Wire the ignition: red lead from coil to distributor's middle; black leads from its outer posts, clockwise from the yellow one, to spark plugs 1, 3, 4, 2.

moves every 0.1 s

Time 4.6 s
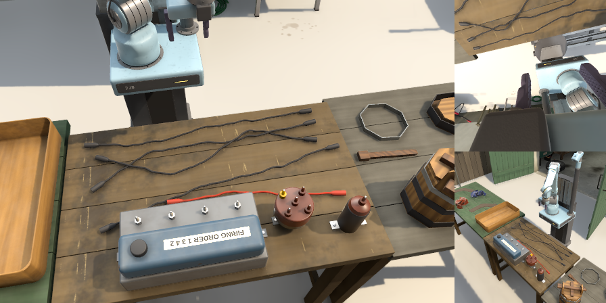C555 R488639434500600500402500483072e437572495

hold
B500501504
B500503515
B500505529
B500508542
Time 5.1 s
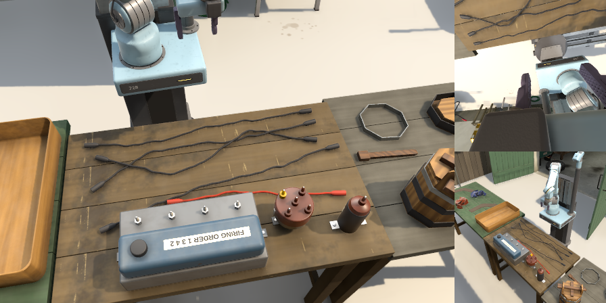C555 R495639438500600500403500477072e439572496

B501510554
B501512563
B501513570
B502513573
B503512573
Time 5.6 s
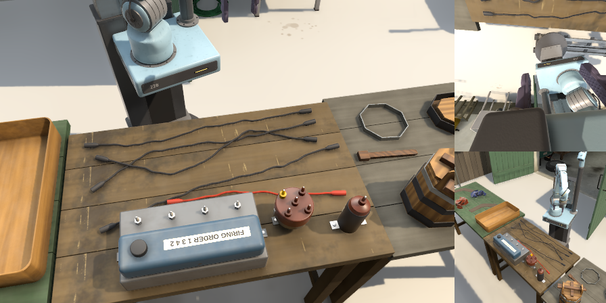C555 R521639460500600500412500453072e452572502

B504511569
B503507563
B501503555
B499500544
B499499530
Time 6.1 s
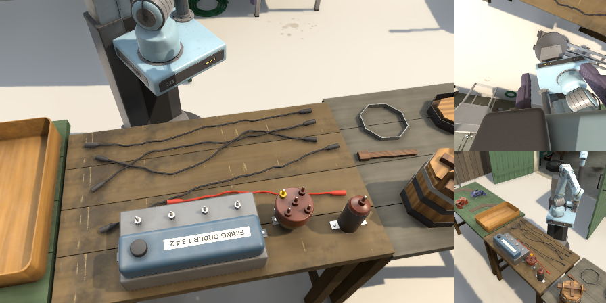C555 R535639481500600500424500436072e460572508

B500499516
hold
hold
hold
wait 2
R502504495500501500462
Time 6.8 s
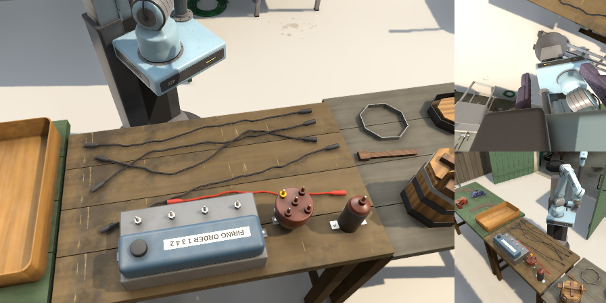C555 R535639483500600500425500434072e460572509

R504508489501503499500
R507512482503507498500
R508515478505512497500
R510518476506515497500
R510518475506516496500
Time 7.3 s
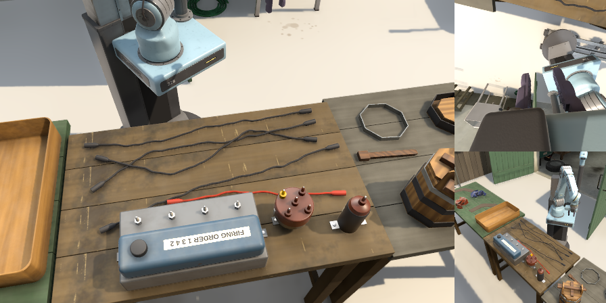C555 R539646473504600507415507448034e467573505

R510518473506517496500
R510518473506517496500
R511518474506517496500
R511518474506517495500
R510518474506517495500
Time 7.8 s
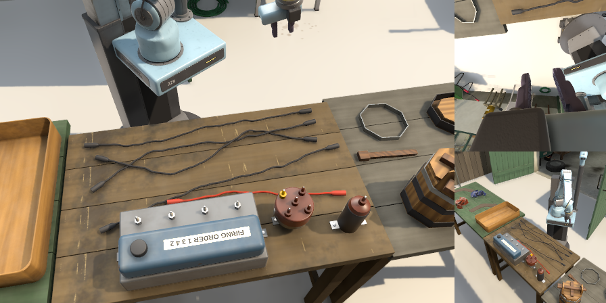C555 R545656459515598515404518479034e476578497

R510519473506517496500
R511518474506517496500
R511518474506517496500
R510518474506517496500
R510518473506517496500
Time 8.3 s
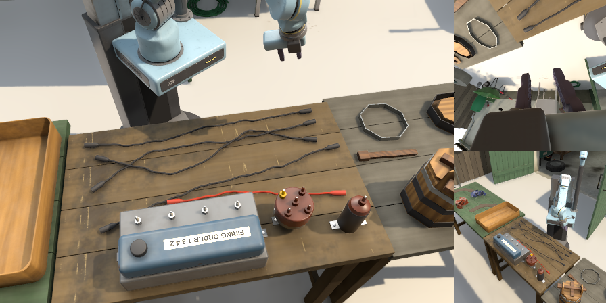C555 R551666444528594519404526514034e485584487

R510518473506517496500
R510518473506517495500
R511518473506517495500
R510518474506517496500
R511518474506517496500
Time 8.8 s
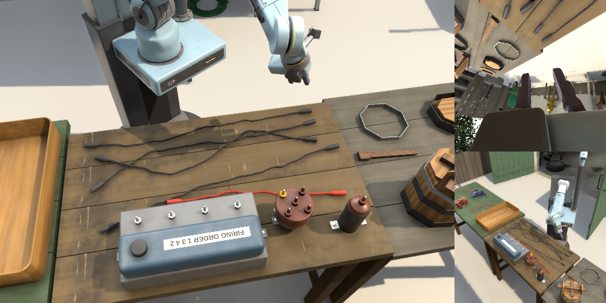C555 R557676430542589519416529546034e492592476

R510518473506517496500
R510518473506517496500
R510519473506517496500
R510518473505517495500
R510518473505517495500
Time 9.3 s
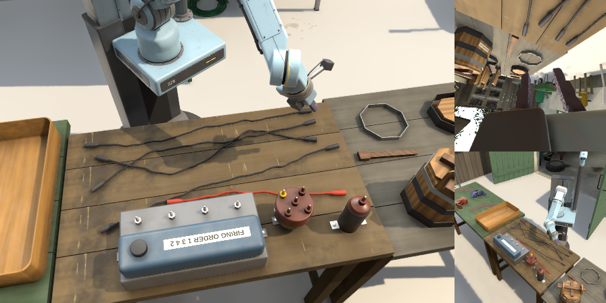C555 R563686415554583513438528574034e497601466

R510519472506517496500
R510519473506516496500
R509519473506517496500
R509518473506517496500
R510519473506517496500
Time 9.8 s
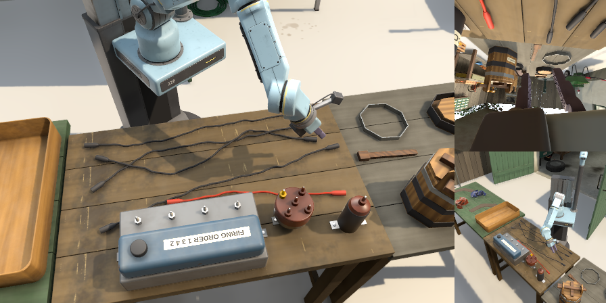C555 R568697400562578504467521592034e502613457

R510519473506517496500
R510519473506517495500e510525489
R509520473505517495500
R509520473505517496500
R509520473506517496500
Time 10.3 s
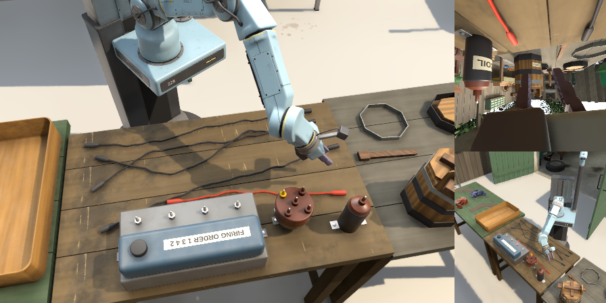C555 R573708385567573491500512599034e507627450

R509521474506517496500
R508522476505516496500
R507522479505514496500
R506523483504511497500
R504518489502506498500
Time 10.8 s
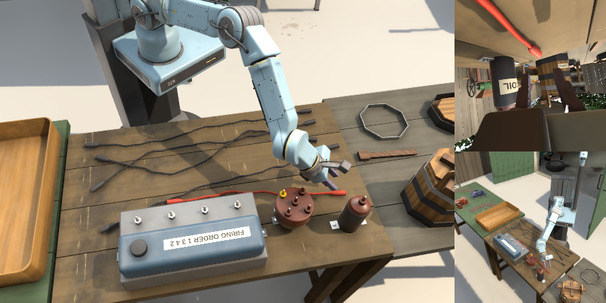C555 R578720372568570480528500596034e511643445

R502513495500502499500
R500506498
hold
hold
R500500500
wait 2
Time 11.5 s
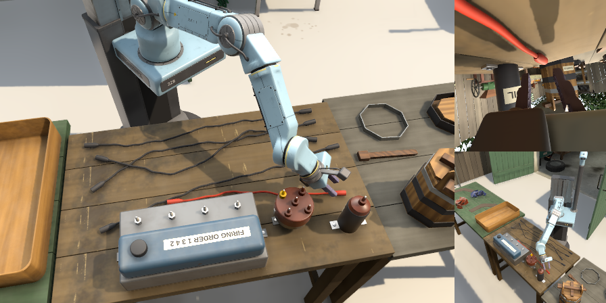C555 R578723371569570479530500596034e511646444

R501501500
R502501500
R504502500500500501500
R505502500
R505502500
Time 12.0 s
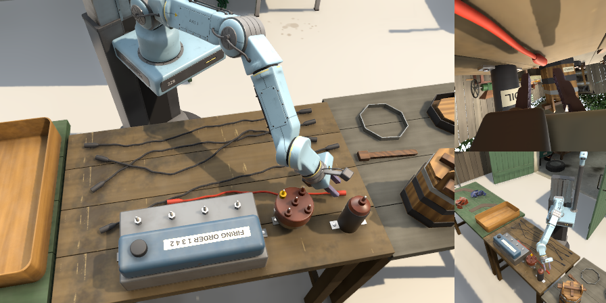C555 R580724371568570479530500596034e512648444

R504502499
R504503499500500501500
R505503499
R505503500
R505504500501500500500
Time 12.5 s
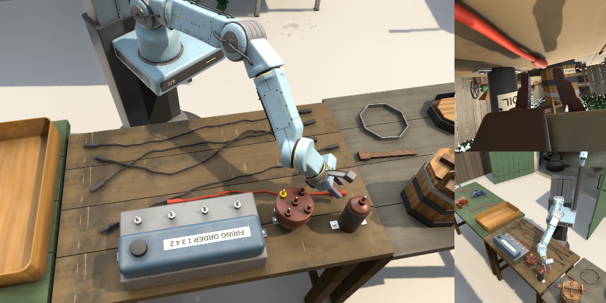C555 R582726370567571479530500596034e513651444

R504505500
R502505500500500501500
R501505500
R501506500
R501506499
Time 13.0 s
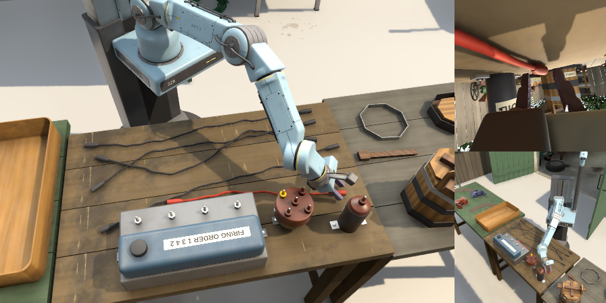C555 R583729370567572479530500596034e513655444

R500505499
R500505500
R500505500
R500506500
R500506500
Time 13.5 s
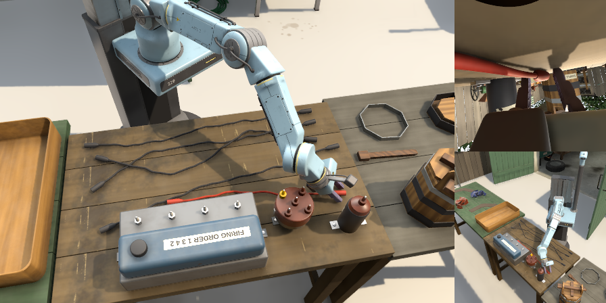C555 R583731370567571479530500596034e513657443

R500500500
hold
hold
hold
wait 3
R500499500500500500466
